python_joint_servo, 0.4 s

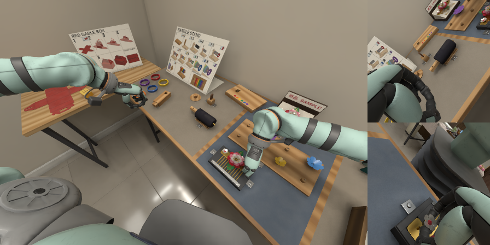R joints 78 49 -78 102 -96 104 49, 366 -122 831, -5 -4 -100, -96 28 4, 3, tips 14 27 90, 15 47 91, 5 37 56. L joints 45 113 -37 126 126 -47 1, 421 317 992, 0 0 -100, -76 65 0, 0, tips 14 -33 90, 16 -42 91, 6 -37 57. Torso joints 202. Base. Camera 162 29 1315, 57 24 -79, 32 -94 -6
right.servo_j([1.360, 0.862, -1.354, 1.773, -1.672, 1.811, 0.849])
right.gripper.move(0.003)
right.move_thumb(0.014, 0.027, 0.090)
right.move_index(0.015, 0.047, 0.091)
right.move_middle(0.005, 0.037, 0.056)
left.servo_j([0.787, 1.978, -0.639, 2.200, 2.206, -0.813, 0.022])
left.gripper.move(0.000)
left.move_thumb(0.014, -0.033, 0.090)
left.move_index(0.016, -0.042, 0.091)
left.move_middle(0.006, -0.037, 0.057)
torso.move(0.202)
base.move(0.000, 0.000, 0.000)

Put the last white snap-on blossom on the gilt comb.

right.servo_j([1.336, 0.843, -1.364, 1.727, -1.668, 1.804, 0.897])
right.gripper.move(0.000)
right.move_thumb(0.015, 0.029, 0.089)
right.move_index(0.016, 0.046, 0.090)
right.move_middle(0.005, 0.037, 0.057)
left.move_thumb(0.015, -0.034, 0.089)
left.move_index(0.017, -0.040, 0.090)
